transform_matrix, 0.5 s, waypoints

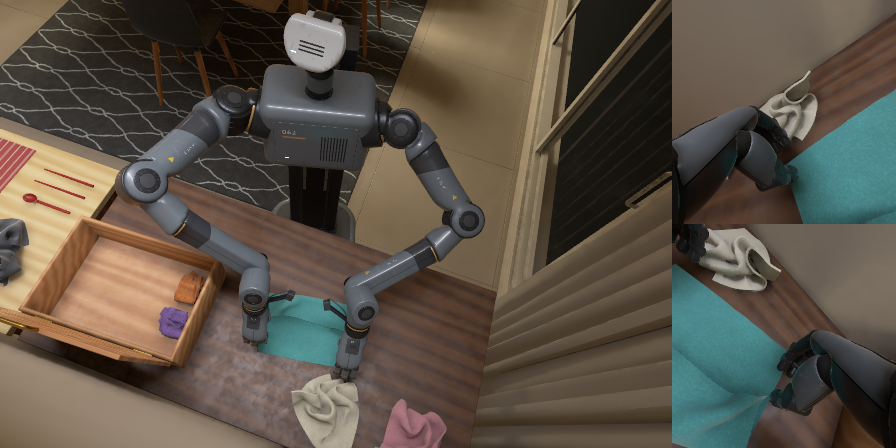R 560 -108 855, -31 3 -95, 95 -10 -31, 29, tips 17 24 124, 26 70 125, 6 70 124, -15 70 121. L 639 121 854, 1 -1 -100, -99 11 -1, 30, tips 17 -24 124, 26 -70 124, 6 -70 124, -15 -70 121. Base. Camera 836 21 2074, -45 4 -89, -5 100 8
right matrix: 0.104 0.946 -0.306 0.560 0.995 -0.100 0.029 -0.108 -0.003 -0.308 -0.951 0.855; gripper: 0.029; thumb: 0.017 0.024 0.124; index: 0.026 0.070 0.125; middle: 0.006 0.070 0.124; ring: -0.015 0.070 0.121
left matrix: -0.114 -0.993 0.013 0.639 -0.993 0.114 -0.006 0.121 0.004 -0.014 -1.000 0.854; gripper: 0.030; thumb: 0.017 -0.024 0.124; index: 0.026 -0.070 0.124; middle: 0.006 -0.070 0.124; ring: -0.015 -0.070 0.121
base: 0.000 0.000 0.000

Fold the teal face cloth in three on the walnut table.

right matrix: 0.103 0.994 -0.026 0.607 0.995 -0.103 0.000 -0.100 -0.003 -0.025 -1.000 0.862; gripper: 0.030; middle: 0.006 0.069 0.124
